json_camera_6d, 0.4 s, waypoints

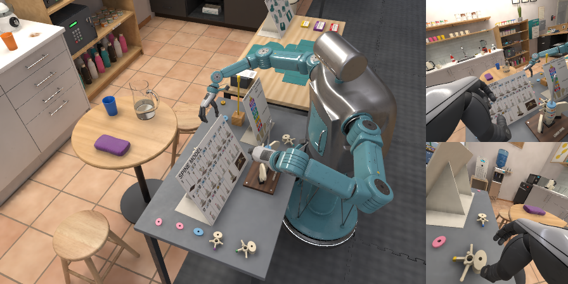R -10 -134 1797, 25 87 43, -82 42 -38, 58, tips 15 10 124, 24 83 125, 6 84 125. L 183 65 1151, 18 29 94, 89 37 -29, 22, tips 17 -21 106, 17 -73 108, 6 -44 74. Base. Camera 1988, -4 -70 -71
{"right": {"position": [-0.010, -0.134, 1.797], "rotation": [0.513, 0.258, -0.819, -0.821, 0.425, -0.381], "gripper": 0.058, "thumb": [0.015, 0.010, 0.124], "index": [0.024, 0.083, 0.125], "middle": [0.006, 0.084, 0.125]}, "left": {"position": [0.183, 0.065, 1.151], "rotation": [0.427, -0.884, 0.191, 0.885, 0.366, -0.287], "gripper": 0.022, "thumb": [0.017, -0.021, 0.106], "index": [0.017, -0.073, 0.108], "middle": [0.006, -0.044, 0.074]}, "base": [0.000, 0.000, 0.000]}

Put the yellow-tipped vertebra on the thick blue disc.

{"right": {"position": [0.000, -0.091, 1.820], "rotation": [0.519, 0.267, -0.812, -0.818, 0.430, -0.382], "gripper": 0.059, "thumb": [0.014, 0.010, 0.124], "index": [0.024, 0.083, 0.125], "middle": [0.006, 0.083, 0.125]}, "left": {"position": [0.184, 0.065, 1.151], "rotation": [0.427, -0.884, 0.190, 0.885, 0.366, -0.287], "gripper": 0.022, "thumb": [0.017, -0.021, 0.106], "index": [0.016, -0.073, 0.108], "middle": [0.006, -0.043, 0.074]}, "base": [0.000, 0.000, 0.000]}
